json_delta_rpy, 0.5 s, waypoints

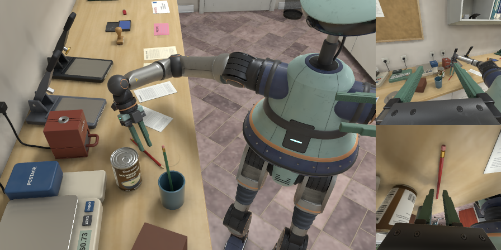R 293 -463 41, 16 45 -88, -94 35 0, 22. L 315 67 430, 24 -97 -7, -97 -24 5, 80. Camera 879 0 847, -64 -32 -69, -45 89 0

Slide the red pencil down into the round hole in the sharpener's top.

{"right": {"position": {"x": 1.6, "y": 0.7, "z": -29.9}, "rotation": {"roll": 0.5, "pitch": 0.1, "yaw": -0.2}}, "left": {"position": {"x": 0.2, "y": 0.2, "z": -0.1}}}
